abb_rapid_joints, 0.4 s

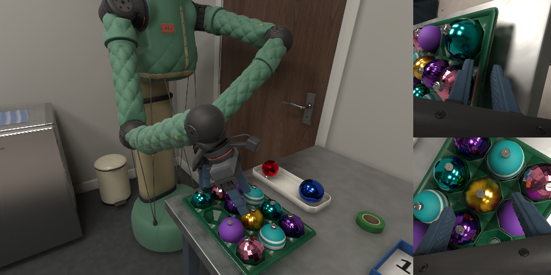R joints 27 12 5 89 27 -93 145, 898 -354 95, 40 27 -88, 56 -83 0, 73. L joints 82 -3 -126 88 4 -46 37, 736 -335 34, 64 -54 -54, -58 11 -80, 23. Torso joints 857. Camera 1166 -737 454, -67 63 -40, 68 73 2
T_ROB_R: MoveAbsJ [27.2,12.0,4.6,88.9,27.2,-93.3,145.0], vmax, fine, tool0;
T_ROB_R: g_MoveTo 72.8;
T_ROB_L: MoveAbsJ [81.6,-2.7,-125.8,88.0,4.3,-46.2,36.5], vmax, fine, tool0;
T_ROB_L: g_MoveTo 23.4;
Set_torso [857.2];

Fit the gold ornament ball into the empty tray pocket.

T_ROB_R: MoveAbsJ [24.0,10.5,12.0,97.1,36.9,-87.8,141.8], vmax, fine, tool0;
T_ROB_L: MoveAbsJ [81.7,-2.4,-125.7,88.6,4.5,-46.3,36.5], vmax, fine, tool0;
T_ROB_L: g_MoveTo 23.3;
